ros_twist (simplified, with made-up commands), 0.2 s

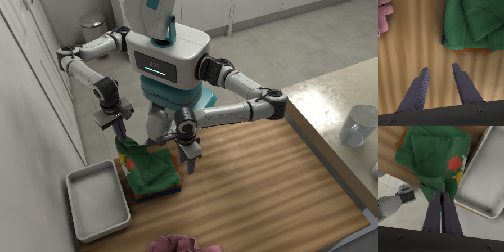R 446 36 1037, -1 1 -100, 94 -34 -1, 4. L 409 298 992, 1 0 -100, -50 -86 0, 46. Base. Camera 907 613 1952, -54 -33 -78, -50 87 -2

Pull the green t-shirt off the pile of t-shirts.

right_twist: {linear: {x: 0.059, y: -0.049, z: 0.019}, angular: {x: 0.01, y: -0.02, z: -0.61}}
right_gripper: {position: 0.000}
left_twist: {linear: {x: -0.035, y: -0.051, z: -0.007}, angular: {x: 0.01, y: 0.04, z: -0.10}}
left_gripper: {position: 0.046}
cmd_vel: {linear: {x: 0.000, y: 0.000}, angular: {z: 0.00}}
